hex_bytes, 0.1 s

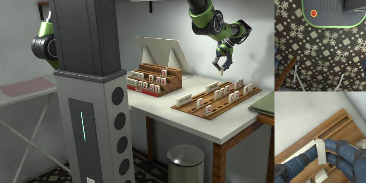R 435 404 1478, -1 92 39, 98 -7 19, 5, tips 0 -10 144, 12 13 146, -12 12 146. L -242 625 1242, 2 100 2, -66 3 -75, 126, tips 0 75 145, 12 -74 147, -12 -74 147. Base. Camera 1398, -2 33 94, 100 7 0

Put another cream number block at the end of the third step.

8617B380285682C653FFF800800800800800800800800800800800800800800800000800800800800800800800800800800800800
